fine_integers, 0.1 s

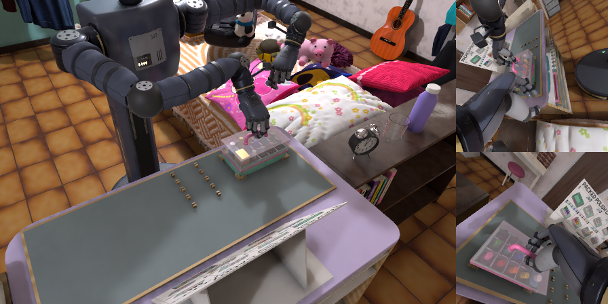R 520 126 127, 0 0 -100, 99 -17 0, 11, tips 15 32 124, 24 59 125, 6 58 125, -10 40 66, -22 39 59. L 401 350 161, 0 1 -100, -26 97 0, 24, tips 15 -27 124, 24 -66 125, 6 -66 125, -10 -40 66, -21 -39 60. Base. Camera 1075 -532 831, -53 51 -68, 67 74 3
52006,12556,12659,24003,20263,-12,1122,1512,3236,12404,2378,5874,12501,639,5843,12535,-962,4004,6599,-2159,3935,5922,40100,35039,16074,-4077,31134,80,2359,1513,-2746,12436,2416,-6574,12516,623,-6638,12534,-989,-4030,6609,-2095,-3913,5989,0,0,0

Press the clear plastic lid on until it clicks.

52000,12557,12632,24004,20265,-12,763,1510,3550,12404,2295,5727,12534,636,5592,12513,-962,4005,6506,-2137,3936,5895,40102,35015,16067,-4076,31132,84,2394,1526,-2703,12430,2415,-6579,12514,621,-6643,12532,-992,-4029,6606,-2109,-3917,5948,19,0,-1
